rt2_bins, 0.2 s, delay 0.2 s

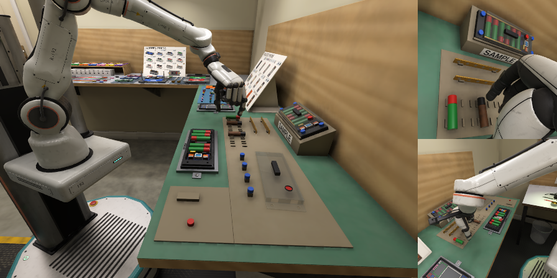R 545 410 883, 0 -1 -100, 98 -18 0, 52, tips 21 16 177, 21 117 178, 9 62 105, -14 57 94, -30 55 85. Base. Camera 749 -343 1143, -32 83 -46, 93 37 1

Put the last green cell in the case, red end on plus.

0 129 139 127 127 129 161 158 128 128 128 128 128 128 128 128 128 128 128 128 128 128 128 128 128 128
